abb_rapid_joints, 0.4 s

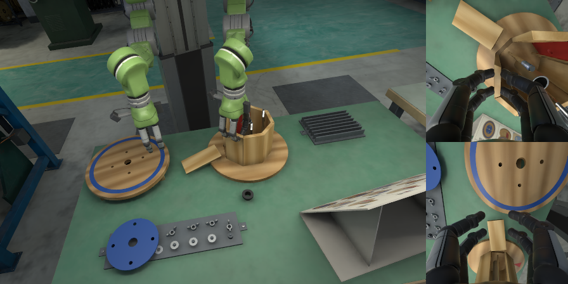R joints 17 -27 78 56 129 135 -61, 444 -309 159, 0 0 -100, -99 12 0, 40, tips 18 -28 146, 18 28 146, -18 28 146, -18 -28 147. L joints -30 21 36 47 133 131 101, 532 -68 150, -2 -1 -100, -48 88 0, 6, tips 18 11 146, 18 -10 146, -18 -10 146, -18 12 146. Torso joints 802. Base. Camera 1041 -330 660, -68 25 -68, 42 90 -9
T_ROB_R: MoveAbsJ [16.9,-27.4,77.9,56.1,129.3,135.3,-60.6], vmax, fine, tool0;
T_ROB_R: g_MoveTo 39.7;
T_ROB_R: Set_thumb [18.2,-27.9,146.4];
T_ROB_R: Set_index [18.4,27.8,146.4];
T_ROB_R: Set_middle [-18.4,27.7,146.3];
T_ROB_R: Set_ring [-18.4,-27.8,146.8];
T_ROB_L: MoveAbsJ [-30.1,20.7,35.5,47.2,133.2,130.9,101.4], vmax, fine, tool0;
T_ROB_L: g_MoveTo 5.6;
T_ROB_L: Set_thumb [18.4,11.4,146.3];
T_ROB_L: Set_index [18.4,-10.3,146.2];
T_ROB_L: Set_middle [-18.4,-9.8,145.7];
T_ROB_L: Set_ring [-18.4,12.0,146.2];
Set_torso [801.8];
Set_base [0.0,0.0,0.0];

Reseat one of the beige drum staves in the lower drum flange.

T_ROB_R: MoveAbsJ [16.9,-27.4,77.8,56.1,129.3,135.3,-60.6], vmax, fine, tool0;
T_ROB_R: Set_thumb [18.0,-27.4,146.5];
T_ROB_R: Set_index [18.4,27.2,145.8];
T_ROB_R: Set_middle [-18.4,27.9,145.9];
T_ROB_R: Set_ring [-18.4,-27.7,146.0];
T_ROB_L: MoveAbsJ [-30.1,20.7,35.3,47.3,133.4,130.6,101.5], vmax, fine, tool0;
T_ROB_L: g_MoveTo 8.8;
T_ROB_L: Set_thumb [18.4,13.5,146.4];
T_ROB_L: Set_index [18.4,-11.4,146.3];
T_ROB_L: Set_middle [-18.4,-10.9,145.8];
T_ROB_L: Set_ring [-18.4,13.3,146.3];
Set_base [0.1,-0.1,0.0];
